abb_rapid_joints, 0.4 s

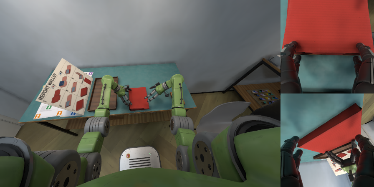R joints 12 -2 53 48 86 -124 -109, 553 -129 77, 10 66 -74, -86 44 27, 126, tips 19 -72 147, 18 72 147, -18 72 147, -18 -72 147. L joints -2 3 55 38 68 -115 44, 560 53 44, 0 -50 -87, -100 -1 0, 126, tips 18 74 146, 18 -74 146, -18 -74 147, -18 74 146. Torso joints 686. Base. Head -5 55. Camera 106 -7 742, 57 -5 -82, -9 -100 0
T_ROB_R: MoveAbsJ [12.5,-1.9,53.5,48.4,86.1,-123.8,-108.8], vmax, fine, tool0;
T_ROB_R: g_MoveTo 126.1;
T_ROB_R: Set_thumb [18.6,-71.7,146.8];
T_ROB_R: Set_index [18.4,72.2,147.2];
T_ROB_R: Set_middle [-18.4,71.6,146.7];
T_ROB_R: Set_ring [-18.4,-71.9,146.9];
T_ROB_L: MoveAbsJ [-2.4,2.9,55.2,38.4,68.2,-115.5,44.1], vmax, fine, tool0;
T_ROB_L: g_MoveTo 126.1;
T_ROB_L: Set_thumb [18.4,73.6,146.4];
T_ROB_L: Set_index [18.4,-74.4,146.4];
T_ROB_L: Set_middle [-18.4,-73.8,146.8];
T_ROB_L: Set_ring [-18.4,74.4,146.4];
Set_torso [685.7];
Set_base [0.0,0.0,0.0];
Set_head [-5.0,55.0];

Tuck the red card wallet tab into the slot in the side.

T_ROB_R: MoveAbsJ [9.4,-6.6,59.3,49.8,79.1,-122.5,-91.1], vmax, fine, tool0;
T_ROB_R: g_MoveTo 97.6;
T_ROB_R: Set_thumb [18.6,-57.3,146.9];
T_ROB_R: Set_index [18.4,54.3,147.4];
T_ROB_R: Set_middle [-18.4,52.2,146.9];
T_ROB_R: Set_ring [-18.4,-52.9,147.1];
T_ROB_L: Set_thumb [18.2,73.9,146.7];
T_ROB_L: Set_index [18.4,-73.4,146.4];
T_ROB_L: Set_middle [-18.4,-73.4,146.6];
T_ROB_L: Set_ring [-18.4,73.9,146.2];
Set_base [-0.1,0.0,0.0];
Set_head [-5.1,54.9];
